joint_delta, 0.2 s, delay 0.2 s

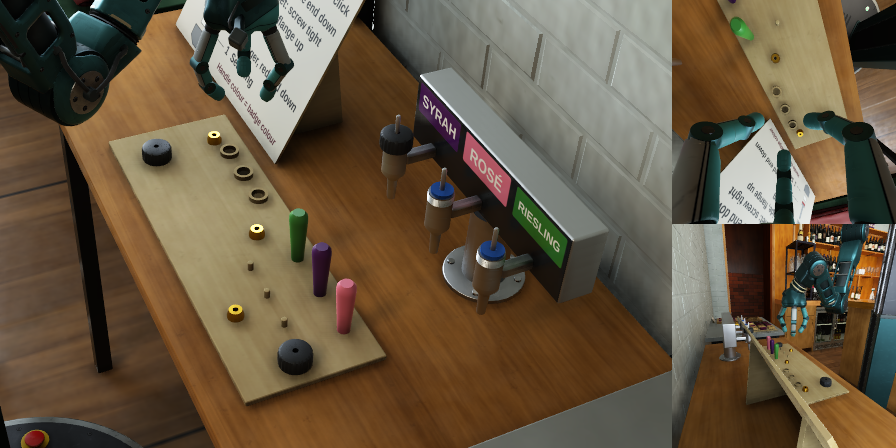R joints -72 15 113 -45 -114 -122, 262 319 195, 0 0 -100, -98 19 -1, 53, tips 0 -35 152, 30 17 152, -30 17 152. Torso joints 777. Base. Camera 709 -799 1010, -20 72 -66, 95 30 4

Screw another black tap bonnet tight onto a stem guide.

R344447476513529590501t500501500i500499500m500501500 B500500500
